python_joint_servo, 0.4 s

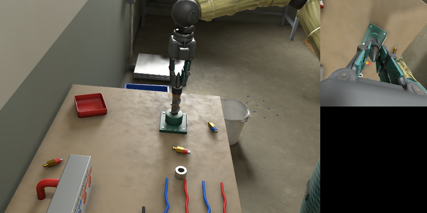R joints 138 46 56 109 -59 -84 -66, 666 -216 193, 1 0 -100, -89 -47 -1, 25. Torso joints 485. Camera 383 778 751, 27 -79 -55, -93 -36 7
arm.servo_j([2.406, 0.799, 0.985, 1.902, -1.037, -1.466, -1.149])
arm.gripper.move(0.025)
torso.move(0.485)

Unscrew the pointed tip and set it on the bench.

arm.servo_j([2.320, 0.836, 1.103, 1.902, -1.080, -1.529, -1.987])
arm.gripper.move(0.000)
